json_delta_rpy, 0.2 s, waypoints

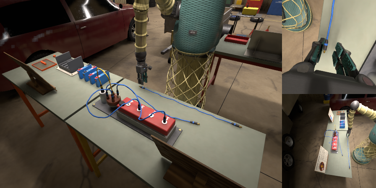R 492 -300 79, 9 8 -99, 95 -29 7, 35. Camera 1478 140 815, -71 -33 -63, -40 92 -4

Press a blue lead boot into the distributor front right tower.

{"arm": {"position": {"x": -4.7, "y": 2.7, "z": -24.3}, "rotation": {"roll": -3.1, "pitch": 3.9, "yaw": 2.8}}}
